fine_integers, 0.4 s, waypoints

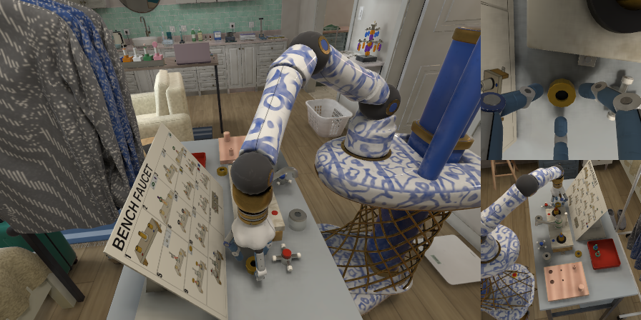R 451 397 35, 0 0 -100, -97 24 0, 51, tips 0 -33 146, 29 17 147, -29 17 147. Base. Camera 446 729 536, 6 -83 -56, -100 -4 -4
45073,39744,3461,-19396,24695,3,5108,0,-3330,14637,2911,1685,14680,-2920,1680,14669,0,0,0

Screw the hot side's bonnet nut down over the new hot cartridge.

45064,39714,1588,-19393,24694,-1,4085,0,-2530,14637,2411,1385,14680,-2420,1380,14670,16,-11,1
